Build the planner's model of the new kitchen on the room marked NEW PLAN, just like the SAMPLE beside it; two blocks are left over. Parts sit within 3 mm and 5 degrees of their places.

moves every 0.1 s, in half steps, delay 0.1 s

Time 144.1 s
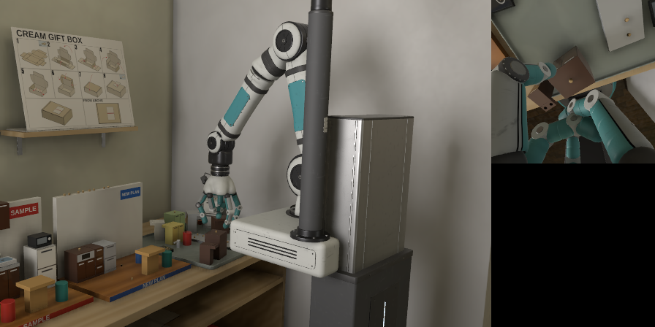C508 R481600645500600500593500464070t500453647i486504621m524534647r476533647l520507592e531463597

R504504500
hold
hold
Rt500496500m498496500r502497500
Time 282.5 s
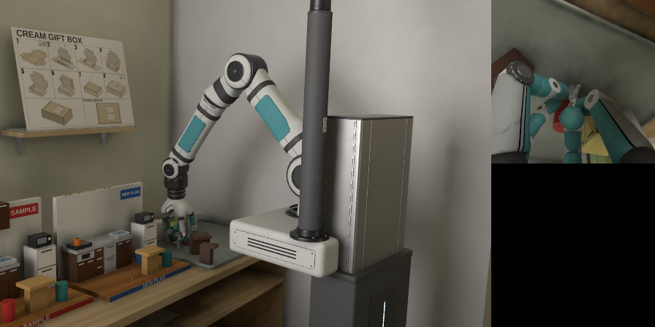C508 R446621665503599513461489591030t500477633i487504621m515520647r512483593l477492647e499483616

R503506499
hold
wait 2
Rm497496500l505502500
hold
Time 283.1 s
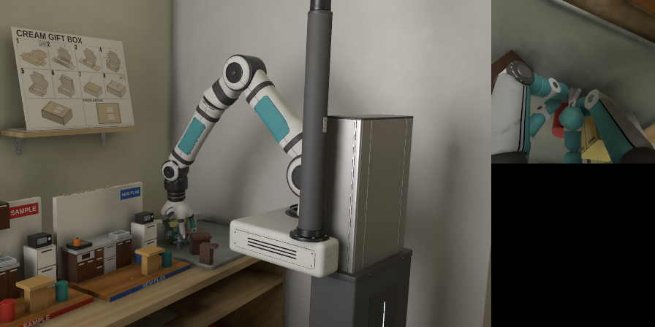C508 R446622665503599513461489591030t500477633i487504621m515520647r512483593l477493647e499483617

Rm497496500l505502500
Rm497496500l505502500
Rm497496500l505501500
Rm497496500l505501500
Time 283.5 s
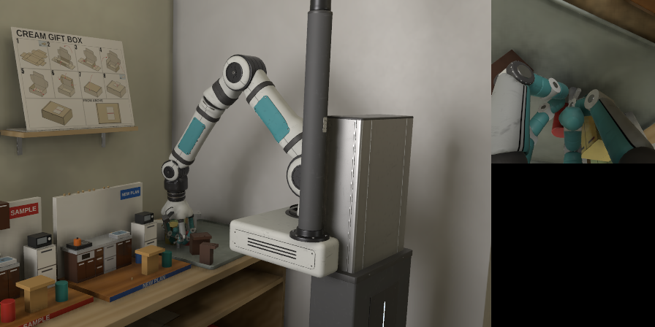C508 R446622665503599513461489591026t500477633i487504621m511515647r512483593l483495647e499483617

Rm497496500l505501500
Rm497496500l505502500
Rm497496500l505502499
Rm497496500l505502499
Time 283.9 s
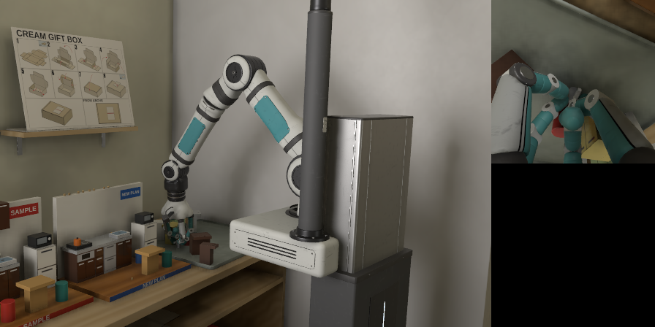C508 R446622665503599513461489591023t500477633i487504621m509512648r512483593l487496648e499483617

Rl505502499
Rm496496499
Rm494495498l505503499
Rl507504497
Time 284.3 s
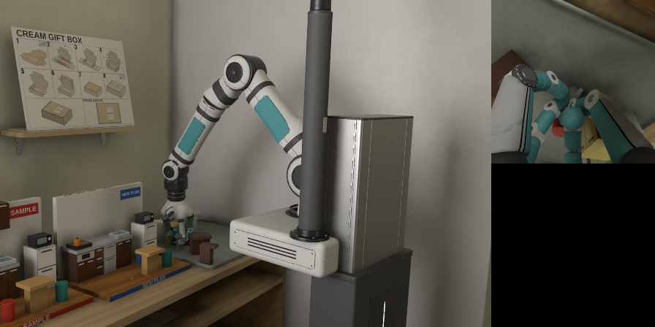C508 R446622665503599514461489591022t500477633i487504621m509511650r512483593l489496649e499483617

R503494499l509505495
R503480499
R502464501500498500500
R501454498499492502500
